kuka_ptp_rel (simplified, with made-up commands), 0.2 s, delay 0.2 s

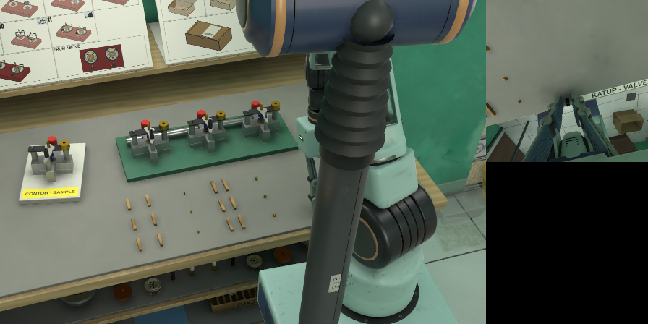R joints -22 23 -30 133 13 42 -21, 307 -30 34, -25 -2 -97, 7 -100 0, 20. Torso joints 300. Camera -565 379 979, 72 -20 -66, -24 -97 2

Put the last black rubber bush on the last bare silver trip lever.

GRIP(6.6)
